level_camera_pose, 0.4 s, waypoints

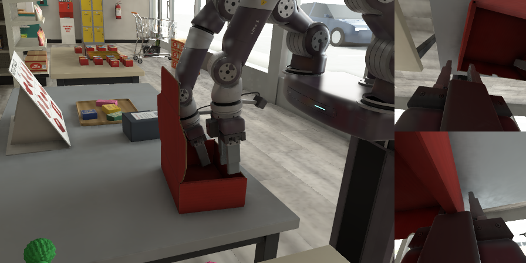R 35 450 994, 35 93 9, -26 0 96, 40. L 90 350 747, 13 99 4, -26 -1 97, 40. Base. Camera 472, 1 34 94, 100 -4 0
R509613498535593509474500596040 L522587437513599504474499597040 B500500500

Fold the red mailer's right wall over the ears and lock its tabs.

R508606499534594509474500596040 L522588437513599504474500597040
